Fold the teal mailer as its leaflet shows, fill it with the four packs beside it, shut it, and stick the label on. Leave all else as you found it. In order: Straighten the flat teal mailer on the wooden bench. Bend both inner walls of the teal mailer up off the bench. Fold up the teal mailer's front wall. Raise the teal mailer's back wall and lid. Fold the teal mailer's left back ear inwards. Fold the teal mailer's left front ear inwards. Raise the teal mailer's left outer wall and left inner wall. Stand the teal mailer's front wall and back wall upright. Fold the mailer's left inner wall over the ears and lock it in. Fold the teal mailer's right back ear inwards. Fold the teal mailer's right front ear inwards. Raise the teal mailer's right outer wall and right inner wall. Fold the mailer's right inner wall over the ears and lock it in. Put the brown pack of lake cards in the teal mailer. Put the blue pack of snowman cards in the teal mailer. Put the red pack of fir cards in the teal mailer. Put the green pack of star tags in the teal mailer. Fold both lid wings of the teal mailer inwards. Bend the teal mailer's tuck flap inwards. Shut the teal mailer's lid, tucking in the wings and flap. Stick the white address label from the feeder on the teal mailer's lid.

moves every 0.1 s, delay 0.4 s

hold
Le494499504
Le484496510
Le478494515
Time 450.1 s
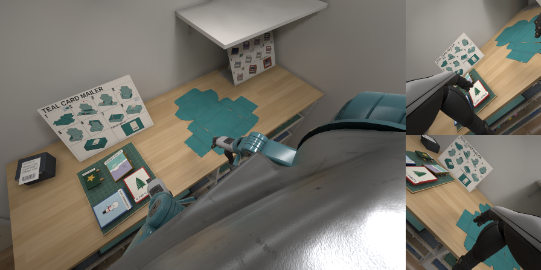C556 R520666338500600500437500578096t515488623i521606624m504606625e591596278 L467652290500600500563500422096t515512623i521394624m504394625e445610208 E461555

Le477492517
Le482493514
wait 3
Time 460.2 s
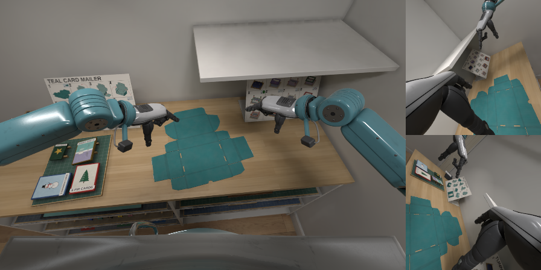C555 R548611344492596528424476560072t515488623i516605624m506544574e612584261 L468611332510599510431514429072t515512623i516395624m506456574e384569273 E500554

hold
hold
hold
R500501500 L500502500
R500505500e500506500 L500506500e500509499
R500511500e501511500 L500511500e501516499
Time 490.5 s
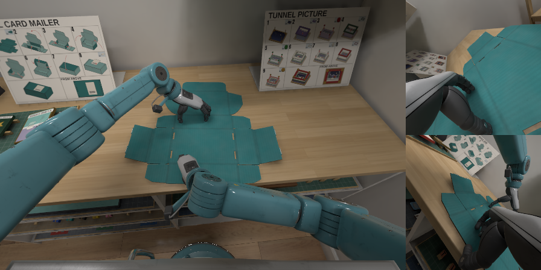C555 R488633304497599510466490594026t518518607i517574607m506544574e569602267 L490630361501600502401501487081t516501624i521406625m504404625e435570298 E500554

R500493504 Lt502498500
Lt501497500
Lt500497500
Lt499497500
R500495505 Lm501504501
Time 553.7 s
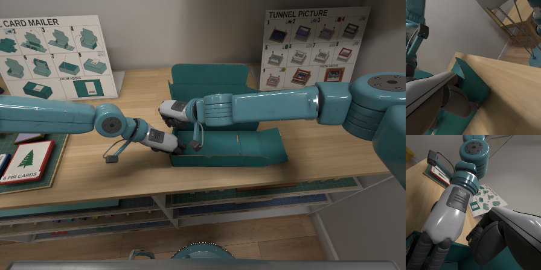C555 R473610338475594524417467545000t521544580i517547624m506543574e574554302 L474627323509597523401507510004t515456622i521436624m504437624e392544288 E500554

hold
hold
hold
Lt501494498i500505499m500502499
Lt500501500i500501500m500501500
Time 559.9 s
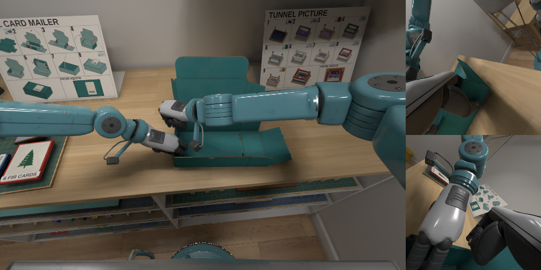C555 R473610338475594524417467545000t521544580i517547624m506543574e574554302 L476626322514596523401511511003t516456622i521437624m505438625e391547286 E500554

Lt501500500i500501500m500501500
Lt500501500i500499500m500499500
hold
L501501500500499501500
L503502500500499503500
L504502499500499505500
L504502499500498505500
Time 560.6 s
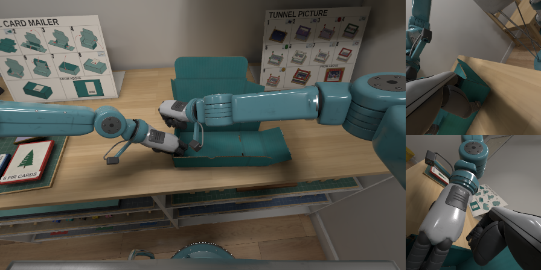C555 R473610338475594524417467545000t521544580i517547624m506543574e574554302 L476626322514596523401511511005t516457622i521436625m505438626e391547286 E500554

L504502499501498505500t500498499
L505503499501498505500t500497499m500501499
L504502500500498504500i500502499
hold
L500500500500500501500
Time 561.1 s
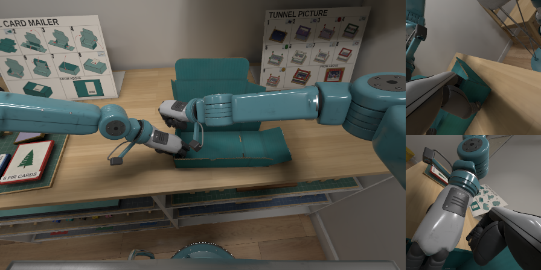C555 R473610338475594524417467545000t521544580i517547624m506543574e574554302 L477627321508597523401506509008t516459622i521434625m505436625e394543290 E500554

Lt500496499
Lt500496498
L500500500500500499500t500498499i499502500m500502499e497504498
L499499500500500497500t501488495i499509498m500506498e494507495
L498498500500501496500t502480491i499515496m500509497e492507494
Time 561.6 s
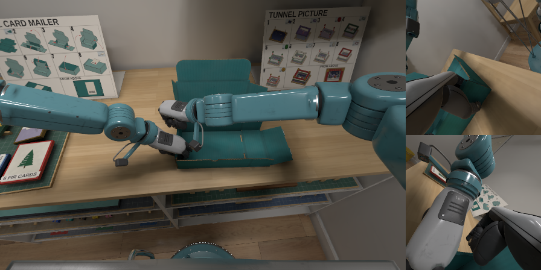C555 R473610338475594524417467545000t521544580i517547624m506543574e574554302 L478628321502597524400500507008t516458622i521435624m505436625e398540293 E500554

R500500500 L498498500500501496500t502481491i500513496m500508497e491507493
L498499500499501496500i500513495m500508497e492508493
L498498501500501496500t502481491
L498498500500501496500
L499498500500501496500m500508497
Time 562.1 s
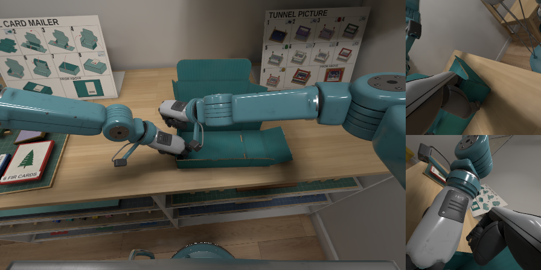C555 R473610338475594524417467545000t521544580i517547624m506543574e574554302 L478628321504597524400502507005t516457622i521437624m505438624e396542291 E500554

L498498500500501497500
hold
hold
hold
R505500499 Lt501487495i499510497m500507497
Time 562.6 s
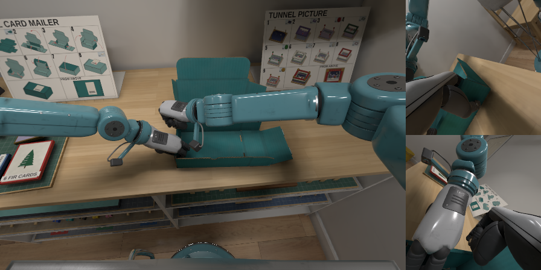C555 R473610338475594524417467545000t521544580i517547624m506543574e574554302 L477627321512596524401510509003t516456621i521437624m504438625e392547288 E500554

R509501497500499500500 Lt500491497i499508498m500506498
R511501496500498500500 Lt500493497i500506498m500505498
R511502496 Lt500495498i500505498m501504498
R508504497500499500500 Lt500496498
R506508498 Lt500497499i500504499m500503499
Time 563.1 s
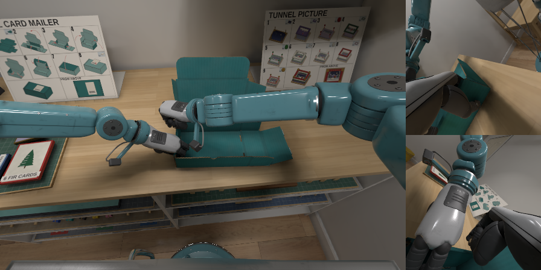C555 R474610338475594524417467545000t521544580i517547624m506543574e575554302 L477626321514596524401512510003t516456621i521437624m504438625e391547287 E500554

R504510499 Li500503500
R505512500 Lt500497499
R507515501
R508517502
R509521503
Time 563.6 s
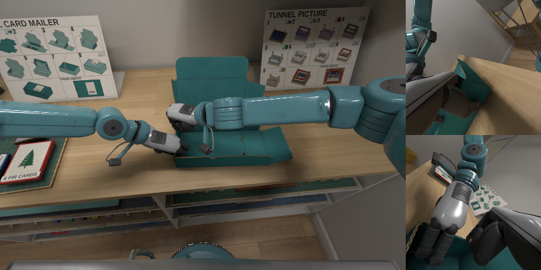C555 R478612336475594524416466543000t521544580i517547624m506543574e579555301 L477626321514596524401511510005t516457622i521436624m504438625e391547287 E500554

R510524503
R509521503 L500500501t499498500
R502504501i500497499 Lt501497500m501506498
Ri500498499 Lt502496499
Lt503495499
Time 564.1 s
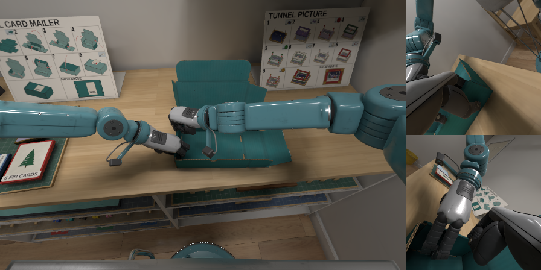C555 R479615336473593524416465542000t521544580i517553626m506543574e581558300 L477626322514596524401512510006t516457622i521436625m504437626e392548287 E500554

R501499500 Lt503492497i500503499m500508497
R501493500 Lt504484493i499508497m500511495
R501487500t500501500 Lt504478489i499513495m500514494
R501484500
R501484499 Lt505479490
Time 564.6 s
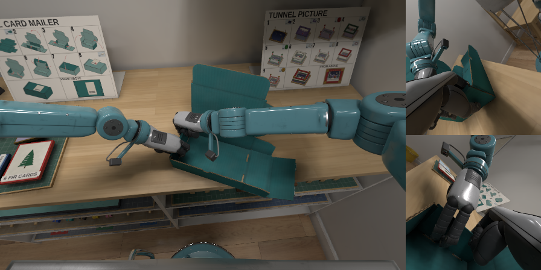C555 R482620337475594523416467543000t521544580i517547624m506543574e581560299 L477626321514596524401512510007t514459623i521438624m505435626e392547287 E500554

R501485500i500501500e502484504
R500486500e501484504 Lt506479490
R499491500e500491502
Re500497501
R500499500
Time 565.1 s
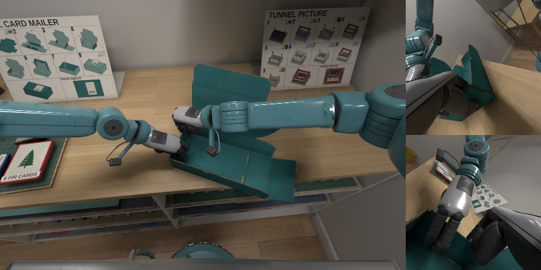C555 R482614337475594523416467543000t521544580i518546624m506543574e582556300 L477626321514596524401512510004t514457622i520440624m504435626e391547287 E500554

hold
R499500500 Lt502482491i500511496m500509496
R495503499500504500500 Lt501486494i500508498m500507497
R492505499500509500500 Lt500489496i500506498m500506497
R494508499500507500500 Lt500491497i500505499
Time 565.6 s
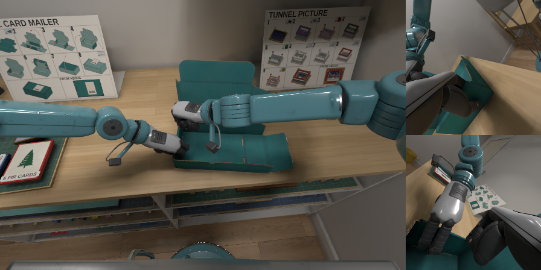C555 R482610337475594523416467543000t521544580i518545623m506543574e583551301 L477626321514596524401511510003t517457622i520439624m504439625e391547287 E500554

R499510499 Lt500493498m500505498
R503511500 Lt500494498i500504499
R504512500 Lt500494498
R504512500i499502501 Lt500495498i500503499m501504498
Ri499502501
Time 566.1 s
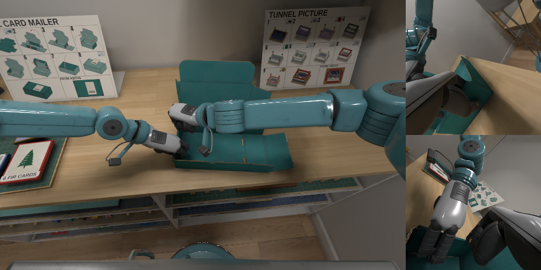C555 R480611336477594525420467550000t521544580i518545623m506543574e580556300 L477626321514596524401512510004t517457623i521438624m504438625e391547287 E500554

Ri499503501 Lt499496498i500503499
hold
Ri500501500
R505514502
R507518501i500499500
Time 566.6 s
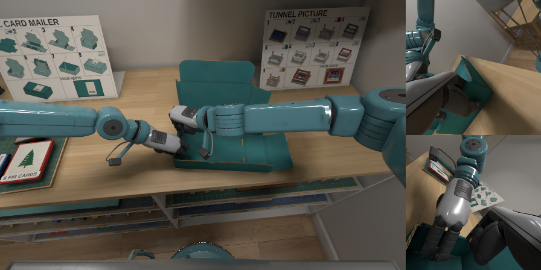C555 R480613336476593526420466549000t521544580i517547624m506543574e581558300 L477626322514596524401511510005t517458623i521437625m504438625e391547287 E500554

R508521501
R508524502
R508524503i501494498
R507517503i502489497 Lt500496499i500503499
Ri501496499 Lt503495499i500499500m500507498
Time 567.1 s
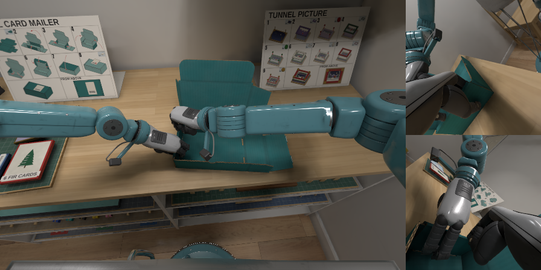C555 R480613336475593527420464548000t521544580i517551626m506543574e582559299 L477626322513596524401511510005t516458623i521437625m504438625e391547287 E500554

Ri501496499 Li500499500
hold
R500499500i500494498 Lt503492497i500503499m500508497
R496495500 Lt504484493i500509497m500511495
R492490500 Lt505477489i499513495m500514494
